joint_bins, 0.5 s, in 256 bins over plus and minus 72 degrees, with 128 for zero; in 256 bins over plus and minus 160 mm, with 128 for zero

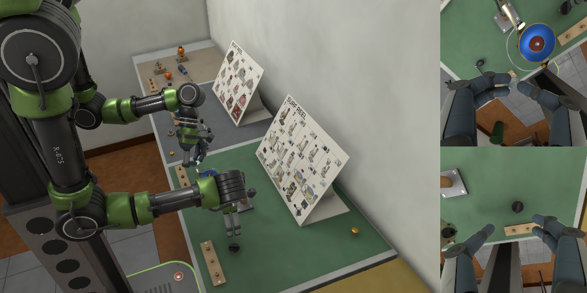R joints 2 -16 103 40 -87 91, 367 -160 907, -1 1 -100, -9 -100 -1, 63, tips 0 -41 146, 12 39 147, -12 39 147. L joints -21 -12 114 39 -109 78, 333 58 983, 6 -2 -100, -67 -74 -2, 9, tips 0 14 130, 12 -12 131, -12 -13 131. Torso joints 810. Base. Camera 217 -796 1725, 18 76 -62, 94 -31 -10

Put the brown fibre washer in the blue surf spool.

129 128 116 130 149 133 57 128 138 128 128 119 128 128 119 128 120 135 121 128 141 147 0 128 128 128 128 128 128 128 128 128 128 128 128 128
